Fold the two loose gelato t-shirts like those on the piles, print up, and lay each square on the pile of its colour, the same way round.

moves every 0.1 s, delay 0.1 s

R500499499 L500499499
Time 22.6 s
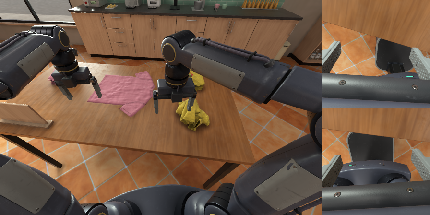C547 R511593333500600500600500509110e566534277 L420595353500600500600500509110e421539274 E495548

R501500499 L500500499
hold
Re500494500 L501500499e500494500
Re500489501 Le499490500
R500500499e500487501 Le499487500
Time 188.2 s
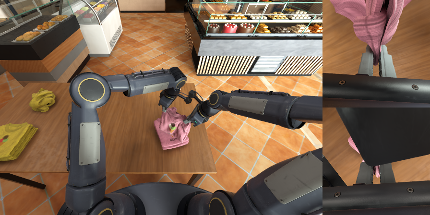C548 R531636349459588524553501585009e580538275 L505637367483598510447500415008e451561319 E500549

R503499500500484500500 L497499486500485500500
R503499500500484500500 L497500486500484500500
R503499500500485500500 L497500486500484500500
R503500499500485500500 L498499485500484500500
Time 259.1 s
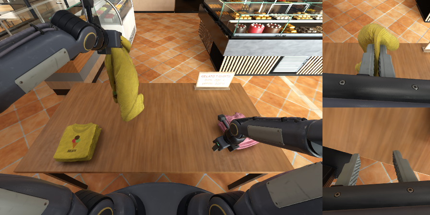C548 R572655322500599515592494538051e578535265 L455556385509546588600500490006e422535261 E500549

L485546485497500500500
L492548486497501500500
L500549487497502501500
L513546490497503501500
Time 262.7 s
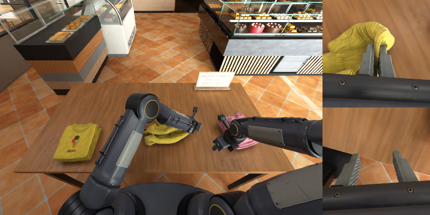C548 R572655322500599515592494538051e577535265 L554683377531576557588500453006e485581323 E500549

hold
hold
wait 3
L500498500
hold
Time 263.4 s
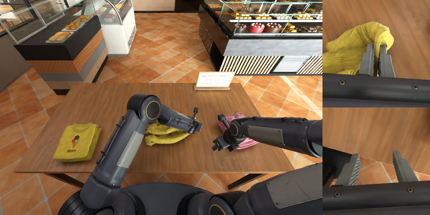C548 R572655322500599515592494538051e577535265 L555683377531576557588500453006e486582324 E500549

hold
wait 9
L499499499500500500509
hold
hold
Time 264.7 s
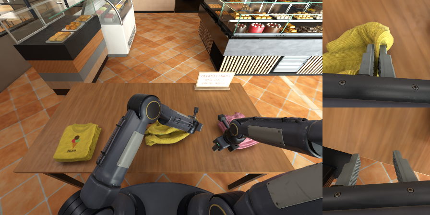C548 R572655322500599515592494538051e577535265 L555683377531576557588500453006e486582324 E500549

hold
L499499499500500500515
hold
hold
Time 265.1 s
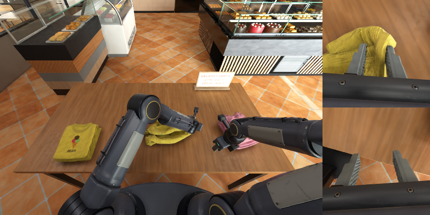C548 R572655322500599515592494538051e577535265 L555683377531577557588500453030e486582324 E500549

hold
L499499499500500500515
hold
hold
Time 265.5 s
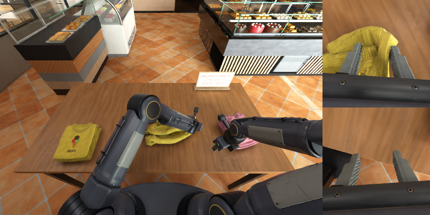C548 R572655322500599515592494538051e577535265 L555683377530577557588500453045e486582324 E500549

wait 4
L498494498
L497488496499500500503
L496481494499500501500
L494478492498500501505
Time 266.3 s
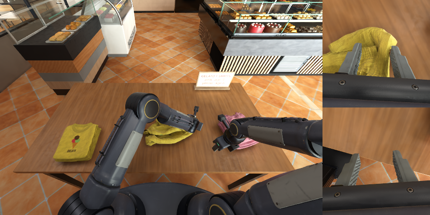C548 R572655322500599515592494538051e577535265 L555680376530577556588500453045e485580323 E500549

L491471491497500502500
L485467491496501502500
L477465492495502503500
L469466493494502503500
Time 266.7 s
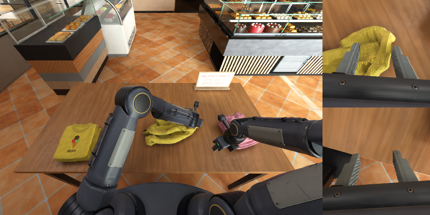C548 R572655322500599515592494538051e577535265 L550668373529580552588500452050e479572321 E500549

L464468493494502504500
L460472492494502504503
L457474492494502503500
L455476493495502503500
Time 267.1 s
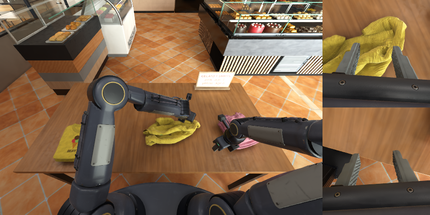C548 R572655322500599515592494538051e577535265 L533654370526586543586500449050e458560318 E500549

L455479493495502503500
L454481493495502503504e457491491
L453483493495502503500
L453485493495502504500
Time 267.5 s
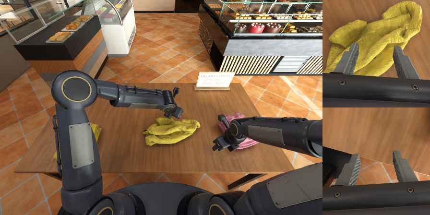C548 R572655322500599515592494538051e577535265 L517647368524590538585500447054e444556315 E500549

L452487492494502504500
L452489492494502503500
L450490492495503503500
L451492491495504504500
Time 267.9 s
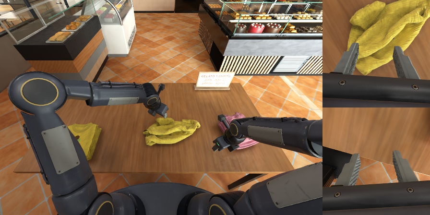C548 R572655322500599515592494538051e578535265 L494642364520594529582500443054e426552306 E500549

L451493491495505504500e470498481
L451493491496505504500e472499480
L450494491496505504500
L451494491496505504500
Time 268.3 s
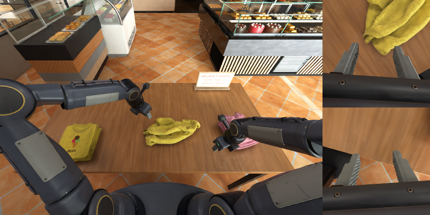C548 R572655322500599515592494538051e578535265 L476639361517596522579501438054e416551299 E500549

L452495491496505503500
L453496491496505503500
L456497492496505503500
L461498493497504503500
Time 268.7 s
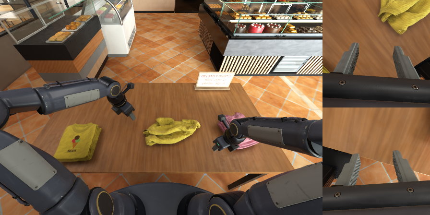C548 R572655322500599515592494538051e578535265 L456638358514598516574500433054e409550290 E500549

L468498494497503503500
L472499494498503502500
L479499495498502502500
L485500496
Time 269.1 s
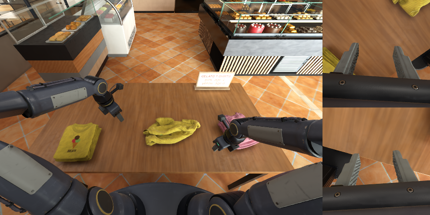C548 R572655322500599515592494538051e578535265 L443637356512599511571500429054e406549284 E500549

L493499498
L497499499500501500500
L500499499
hold
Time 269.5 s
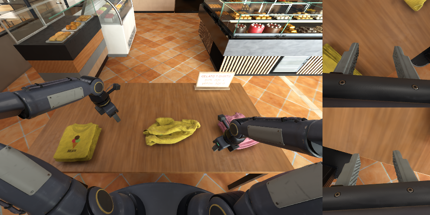C548 R572655322500599515592494538051e578535265 L440637355511599510570500428054e405549283 E500549

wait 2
L501500499
hold
L501499499
L501499499
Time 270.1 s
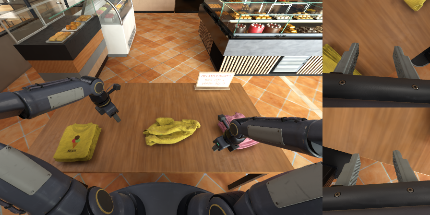C548 R572655322500599515592494538051e578535265 L441637355511599510570500428054e405549283 E500549

hold
hold
R498499502500502500500 L501500499500499500500
R496499506500504501500 L503501498500498500500
R494499511500506501500 L505503498501497500500
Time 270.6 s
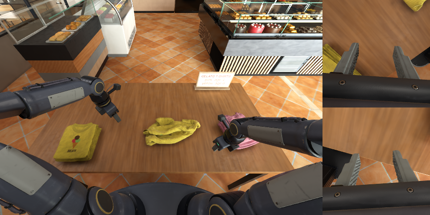C548 R572655323500599515593494537051e578535265 L441637355511599510570500429054e405549283 E500549

R492499514499508502500 L507504498501497500500e499502502
R489499516499511502500 L508505498501496500500
R487499519499513503500 L509506498501495500500
R485498523499514503500 L511507497501494500500
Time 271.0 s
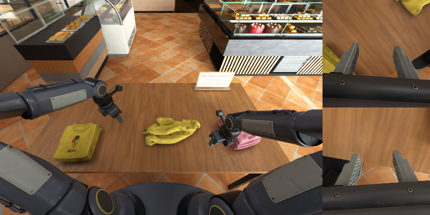C548 R569654328500599514596497526051e576536271 L444639355510599512573500432054e405549284 E500549

R483498525499515503500 L512508497502494499500
R480499526499517503500 L512509497502493499500
R479499526499518504500 L513510497501493499500
R479499527499518504500 L514511497501493500500
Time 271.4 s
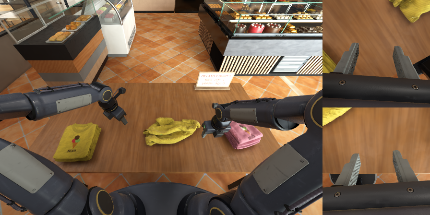C548 R561654339498599512600501504051e571537280 L448643354510598515579501439054e407549285 E500549

R478499527499518504500 L514511497502493500500
R477499526499518504500 L513511497502493500500
R477498525499518504500 L513512497502493499497
R477499523499518503500 L513512497501493499500
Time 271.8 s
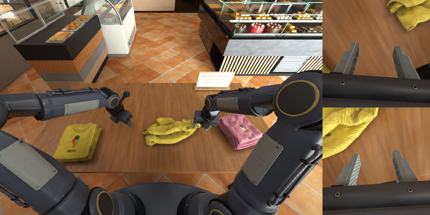C548 R552654350496599511597506478051e565539290 L454648353508598518585502448054e410549289 E500549

R476499523499518503500 L513512497501493499500
R476499523499518504500 L513512497502493500500
R476499522499518504500 L513512497502493500500
R476499521499518504500 L513513497502493500500
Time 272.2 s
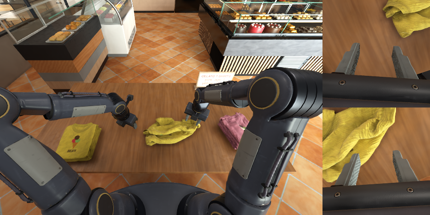C548 R543654360494599510588510453051e557542297 L459653352508598520590502457051e413549293 E500549

R476499521499518504500 L512513498501493499500
R475499521499518504500 L513514497501493499500
R474500521499518504500 L513513498502493500500
R475501519498518503500 L513514497502494500500
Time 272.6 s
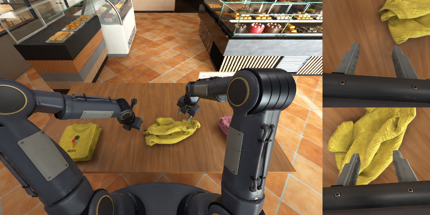C548 R531654371491599510570513430051e548547305 L465660352506597523595502468051e419550300 E500549

R474503519497518502500 L513514497502494500500
R473507518496518501500 L512515497501494499500e512507516
R472512516496518501500 L512515498501494499500e512508517
R472517515496518501500 L512516498501494500500
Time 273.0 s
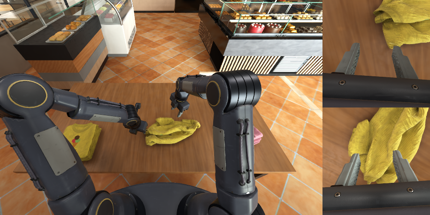C548 R520656379491599507548511413051e537554312 L470666351504597526597502476051e425553306 E500549

R472521515496517501500 L512516498502494500500
R472524514496517501500 L512516498502494500500
R472525513497517501500 L511516497501494499500
R475523510497515501500 L510515498501495500500
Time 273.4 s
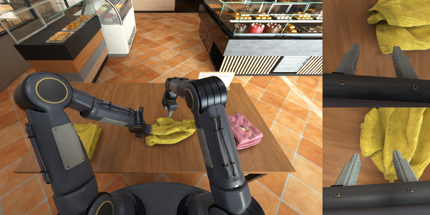C548 R509664385491600503527506404051e529564318 L475672351502596528599503484051e431555311 E500549

R477521508498513501500 L509513498501496500500
R480519507498511501500 L508511498501496500500
R484515506498509501500 L506509498
R488511504499507501500 L505507498501498500500
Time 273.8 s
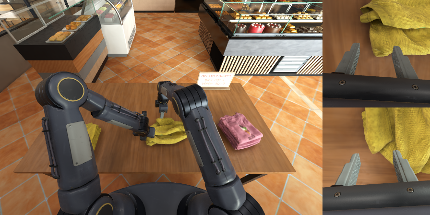C548 R499673389491600501508502400051e521575322 L478678350500596529599502490051e437558315 E500549

R492508503499505501500 L504505499500498500500
R495504501
R498501500500501500500
hold
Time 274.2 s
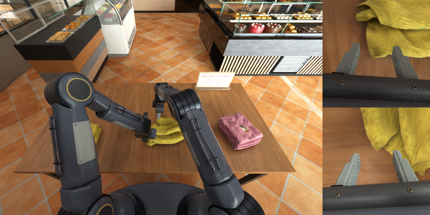C548 R495677390490599500501500400051e519580324 L480681350500596529600502493051e439559317 E500549

hold
hold
R501499499
R502499499
hold
